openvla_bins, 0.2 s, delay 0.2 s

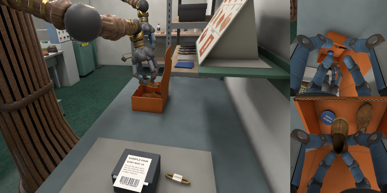R 24 -93 987, 28 92 27, 84 -38 39, 35, tips 0 -32 178, 31 3 177, 0 23 173, -23 1 174. L 10 -305 1199, 10 99 14, 58 -17 80, 40, tips 0 30 179, 30 0 179, 0 -30 179, -30 0 179. Base. Camera 500, -4 -90 -44

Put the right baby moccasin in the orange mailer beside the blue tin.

131 152 137 128 128 128 29 128 128 128 128 128 128 129 125 127 126 129 129 128 128 128 128 128 128 52 128 128 128 128 128 128 128 128 128 128 128 128 128 128 128
